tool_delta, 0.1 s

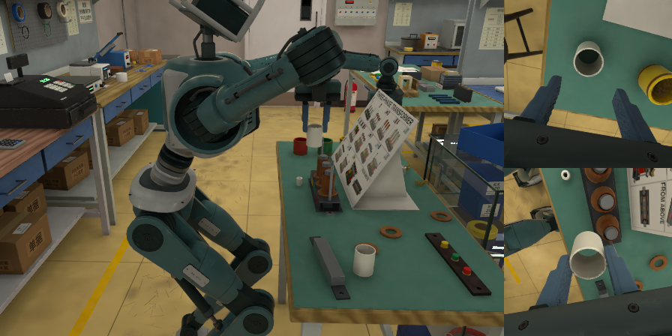R 165 313 1062, 0 100 0, 100 0 -2, 40. L 466 426 1470, 0 100 0, -100 0 2, 62. Base. Camera 525, 0 37 93, 100 0 0

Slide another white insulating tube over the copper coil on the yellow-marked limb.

R493516507500500500497 L511498514
